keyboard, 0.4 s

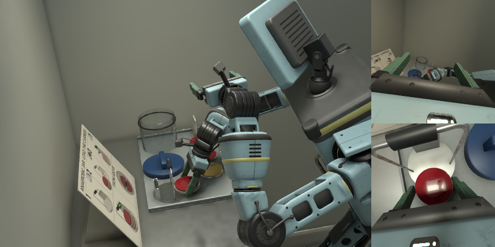R -99 1059 1565, -47 88 -9, -18 0 98, 92. L 20 586 1361, -32 7 95, 94 -7 32, 110. Base. Camera 1098, -5 46 88, 100 10 0

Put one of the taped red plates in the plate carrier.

R> a1 x5
